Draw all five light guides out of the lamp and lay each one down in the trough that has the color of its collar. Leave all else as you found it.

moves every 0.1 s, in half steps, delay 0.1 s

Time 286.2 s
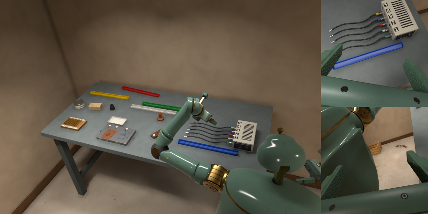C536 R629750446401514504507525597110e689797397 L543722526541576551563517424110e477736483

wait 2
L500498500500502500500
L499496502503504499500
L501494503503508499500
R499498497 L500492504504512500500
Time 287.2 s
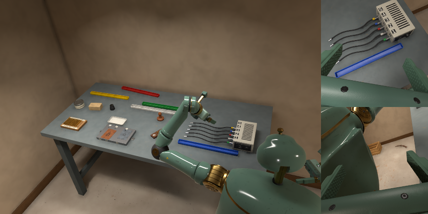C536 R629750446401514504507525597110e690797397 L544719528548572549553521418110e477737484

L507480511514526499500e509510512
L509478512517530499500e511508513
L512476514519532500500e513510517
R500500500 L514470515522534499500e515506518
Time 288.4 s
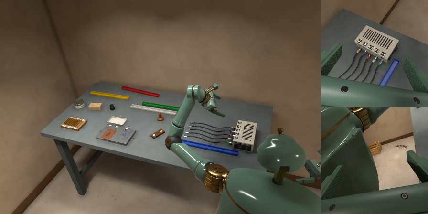C536 R629750446401514504507525597110e689797397 L569717542572566522503528404110e495740501

L612536499474500520500e582466542
L610532495480498525500e583454533
L603528491487494530500e582446526
L591522489495490532500e579438516
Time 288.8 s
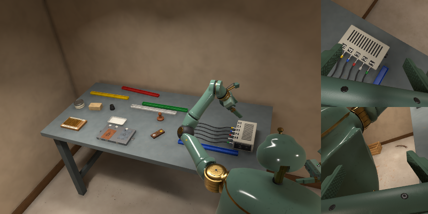C536 R629750446401514504507525597110e689796397 L593725542560579509499511401110e512733510

L577520492500486535500e573436506
L562512497506482534500e571428498
Re498500499 L547504503512478535500e565424488
L533496508517474534500e559424479
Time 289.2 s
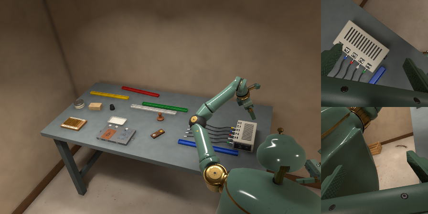C536 R629750446401514504507525597110e689797397 L608728541537592514506513401110e529718512

L519486516521470531500e551428472
L507476520525468529500e550428467
L494466522527468525500e541430462
L486458524529468522500e535438460
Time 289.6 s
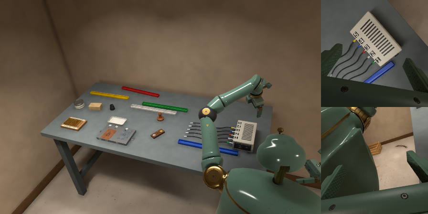C536 R629750446401514504507525597110e689797397 L612725545510593534522531408110e541702507

L478450524531468518500e531444460
L475446522530470516500e524446456
L472442520530472513500e523452458
L472440516527474509500e518460462
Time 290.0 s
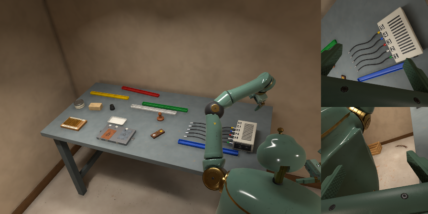C536 R629750446401513504507525597110e689797397 L607714550489584553536553423110e547690498

L471444513524478507500e514468469
L474450508522480506500e513472470
L478458506518484506500e511478474
L484468504514488504500e508484479
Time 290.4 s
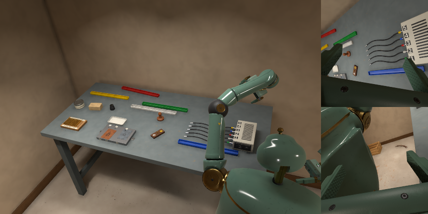C536 R629750446401514504507525597110e689797397 L601703553475573564544567440110e551682491

L487478502510492503500
L493488500
hold
hold
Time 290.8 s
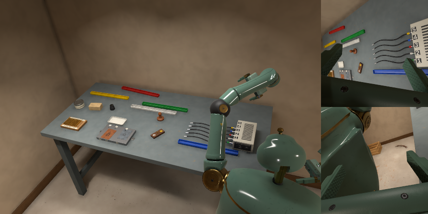C536 R629750446401514504507525597110e689797397 L599699553471569566546571446110e552680487

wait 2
B499502499
B498506497
B497511494
B496515491
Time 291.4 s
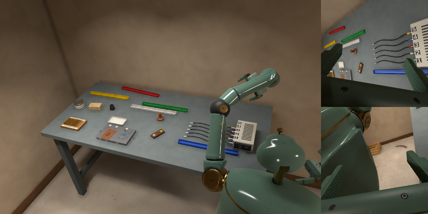C536 R628750446401513504507525597110e688797397 L599699553471569566545571446110e551680488

B495520488
B493525486
B492529483
B491533481
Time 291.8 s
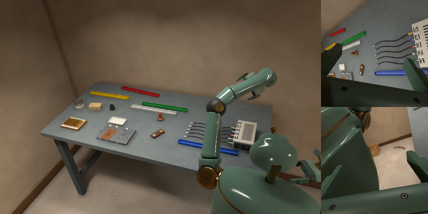C536 R622750447401513507511525596110e681797396 L597699555473569567543571444110e547680491

B490537478
B489541476
B488545474
B487548473
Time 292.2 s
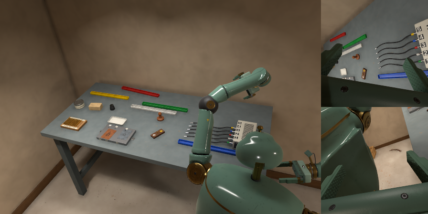C536 R611750448402513514517525595110e666797394 L593699558477569569540571442110e539680498

B486552471
B486554469
B486555468
B485557467
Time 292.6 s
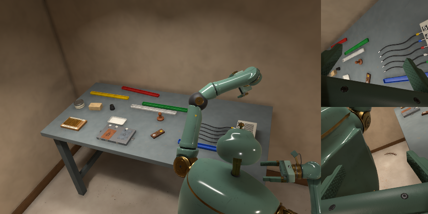C536 R595750452403514522525525594110e646797393 L586699563483569570535571439110e528680507

B484560466
B484561466
B484562464
B484562464
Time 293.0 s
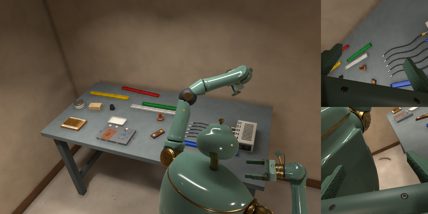C536 R578750458406514532534525591110e622797395 L580699569490569572528571435110e516680520

B484562465
B484562465
B484561465
B485560465
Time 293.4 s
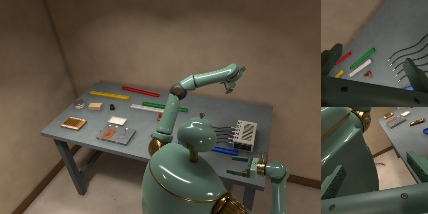C536 R561750466410514541543525587110e598797399 L574699577498569572521571433110e505680534

B485559466
B485557467
B485555469
B486552471
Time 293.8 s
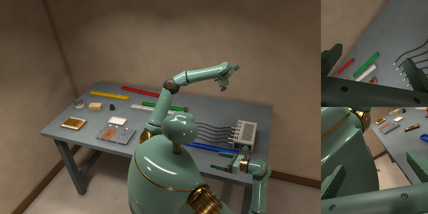C536 R545750476415514550552525582110e575797405 L570699584505569572514571431110e497680549

B487550471
B488547473
B489544475
B490539477
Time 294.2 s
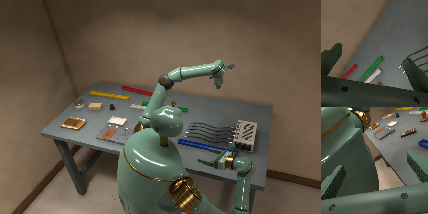C536 R532750485419514557559525577110e556797412 L566699591512569571509571430110e490680562

B490536479
B491532482
B492527485
B494523487
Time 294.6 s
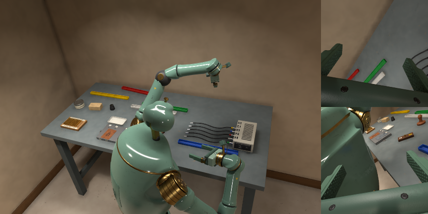C536 R523750493423514562563525573110e543797418 L564699596516569570504571430110e487680572

B495519489
B496514492
B497508495
B499504498
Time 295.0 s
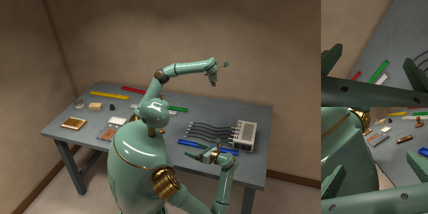C536 R519750497425514565566525571110e536797421 L563699600518569570502571429110e485680577

hold
hold
hold
hold
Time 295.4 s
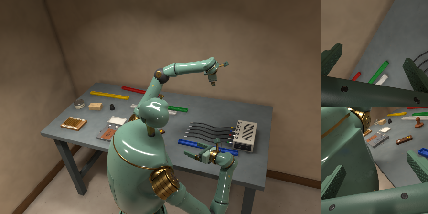C536 R519750498425514565566525571110e535797422 L563699600519569570502571429110e485680578

hold
hold
L504516493495504497496
L513536487490508494487e504524537
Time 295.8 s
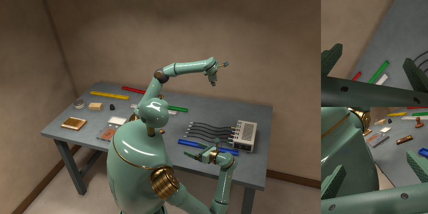C536 R519750497425514565566525571110e535797422 L563699600519569570502571429110e485680578

L520558482482514492500e506538552
L526574476477516488490e505546559
L529582471473518486500
L530584469473520486491
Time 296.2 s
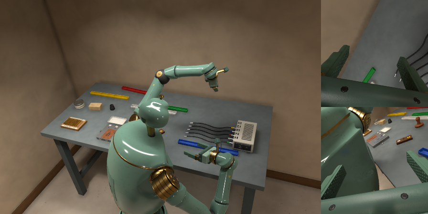C536 R519750497425514565566525571110e535797422 L568713595530576557499560420087e485687588

L529586471470520487500
L529588471470520487490
L530588469471522485500
L531586467471522485490
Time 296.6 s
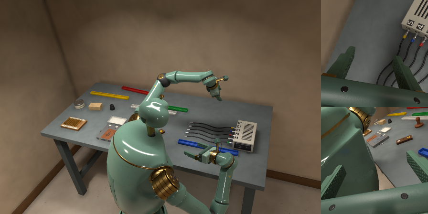C536 R519750497425514565566525571110e535797422 L575731589545582536491544410068e486700599

L530586469471520485500
L530588469471520485491
L530588469471522485500
L530586469471522485490
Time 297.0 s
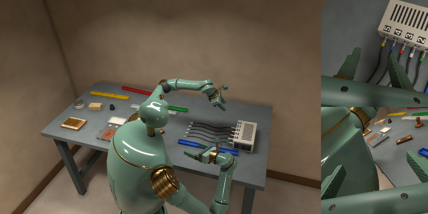C536 R519750497425514565566525571110e535797422 L581750583557581512481526405049e487716608

L530586469471520485500
L530586469470520487492
L529582471473520486500
L525576473475518487496
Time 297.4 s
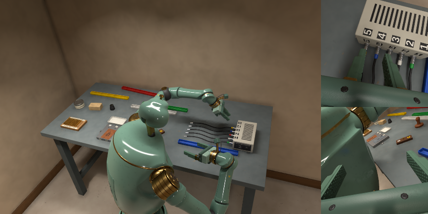C536 R519750497425514565566525571110e535797422 L588768576564576487469509405031e487733612

L519562479481514489500
L514542485486510492500
L507520492
L502506497
